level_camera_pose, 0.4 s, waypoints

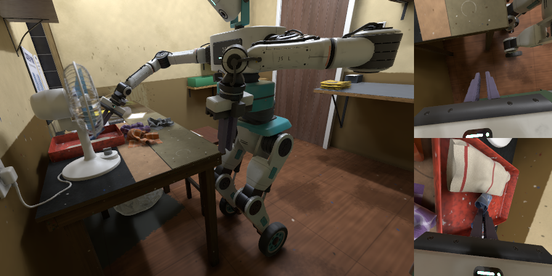R -610 320 995, -58 72 -37, -61 -69 -39, 5. L 41 262 555, -10 98 17, 84 0 54, 16. Base. Camera 1134, -2 38 93, 100 6 0
R347580499442572463439431461005 L510565389490598517584500554016 B500500500

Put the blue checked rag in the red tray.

R348584499440570461441428463005 L510566389
